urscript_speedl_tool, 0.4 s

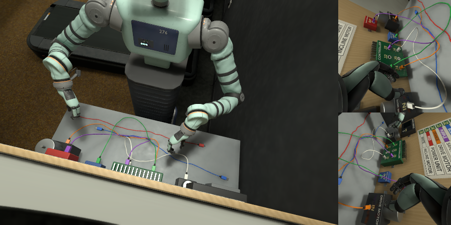R -351 696 298, -35 89 -31, 64 -2 -77, 25, tips 13 20 105, 20 58 105, 6 59 105. L 104 761 168, 19 91 -38, 91 -2 40, 26, tips 13 -20 104, 20 -58 105, 6 -59 106. Base. Camera 960, 8 91 41, 100 -9 0

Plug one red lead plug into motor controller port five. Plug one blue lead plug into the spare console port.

speedl(in_tool([0.046, -0.112, 0.080, 0.27, 0.00, 0.52]), a=5) # right
rq_move(174) # right
set_thumb([0.000, 0.000, 0.000]) # right
set_index([0.000, 0.000, 0.000]) # right
set_middle([0.000, 0.000, 0.000]) # right
speedl(in_tool([-0.102, 0.194, 0.081, -0.18, -0.01, -0.42]), a=5) # left
rq_move(174) # left
set_thumb([0.000, 0.000, 0.000]) # left
set_index([0.000, 0.000, 0.000]) # left
set_middle([0.000, 0.000, 0.000]) # left
set_base([0.000, 0.000, 0.000])
